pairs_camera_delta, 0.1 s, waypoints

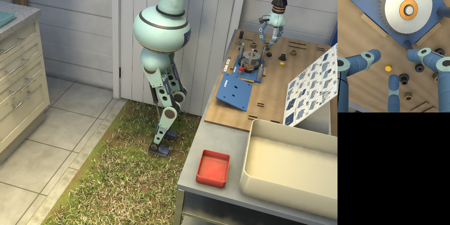R 500 -353 1817, -9 80 59, 7 -59 81, 44, tips 0 -30 147, 26 15 146, -26 15 147. Base. Camera 1755, 8 -80 -59

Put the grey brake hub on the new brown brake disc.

position x=+88 y=-4 z=+90 rotation rx=+1.5 ry=-9.7 rz=-7.7 grip=-1 thumb thumb_x=+0 thumb_y=-1 thumb_z=-1 index index_x=+1 index_y=+1 index_z=+0 middle middle_x=+0 middle_y=+1 middle_z=+0 | base forward=+0 left=+0 turn_left=+0.0
